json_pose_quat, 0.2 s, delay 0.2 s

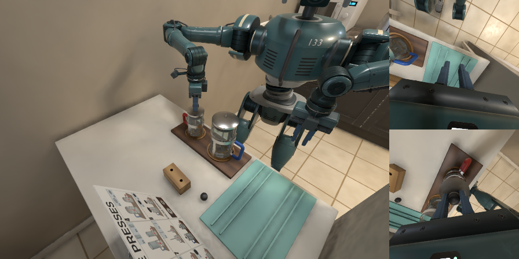R 358 -264 981, 1 0 -100, -86 -52 -1, 26. L 348 141 1001, 0 0 -100, 4 100 0, 22. Base. Camera 873 79 1424, -60 -41 -68, -56 83 0
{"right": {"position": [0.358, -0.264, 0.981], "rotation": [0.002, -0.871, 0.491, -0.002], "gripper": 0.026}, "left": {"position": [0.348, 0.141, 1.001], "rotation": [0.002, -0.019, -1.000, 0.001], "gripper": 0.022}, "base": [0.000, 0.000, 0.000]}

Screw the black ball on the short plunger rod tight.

{"right": {"position": [0.357, -0.265, 0.972], "rotation": [0.001, -0.593, 0.806, 0.000], "gripper": 0.018}, "left": {"position": [0.349, 0.141, 1.000], "rotation": [0.003, -0.019, -1.000, 0.001]}}
